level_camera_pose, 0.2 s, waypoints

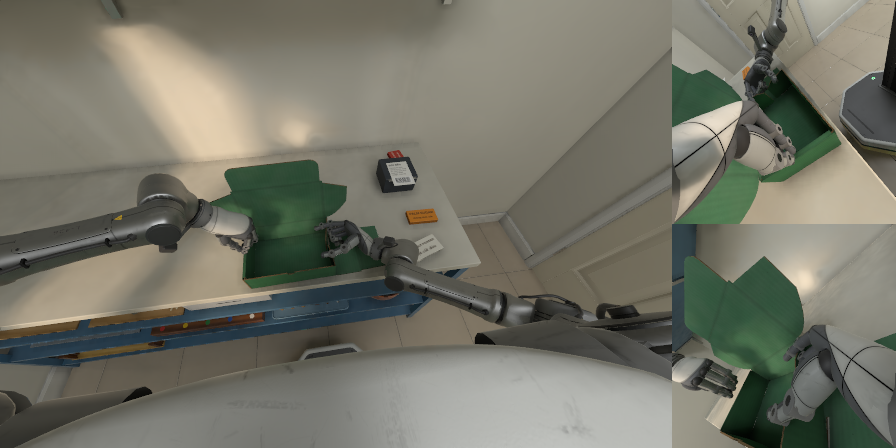R -40 598 343, -97 9 -24, -23 10 97, 51, tips 11 5 134, 18 97 136, 7 47 79, -11 44 70. L -256 569 304, -15 99 3, -98 -14 -17, 0, tips 17 -44 135, 25 -55 136, 6 -56 135, -11 -55 132. Base. Head -8 56. Camera 1478, 0 83 56, 100 0 0
R490649336403509476477510597051t500500500i500500500m500500500r500500500 L436642326485599503402486483000t500500500i500500500m500500500r500500500 B500500500 E500500

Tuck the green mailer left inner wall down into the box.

R490651336403509476477510597054t500498500i498501500r500500499 L436643326t502478490i497513494m500506497r500499500 B501500500 E500499
